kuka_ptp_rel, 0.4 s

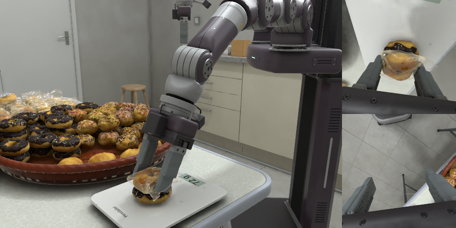R joints -29 18 14 93 0 55 29, 414 12 288, 0 0 -100, 0 100 0, 94. L joints 56 86 -5 40 9 33 -18, 455 730 58, 32 31 -90, -70 72 0, 59. Torso joints 696. Camera 387 1231 318, 6 -96 -26, -100 -6 0

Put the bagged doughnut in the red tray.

L: PTP_REL {A1 -0.06, A2 0.26, A3 -0.19, A4 -0.38, A5 -0.20, A6 0.47, A7 0.25}
L: GRIP(55.9)
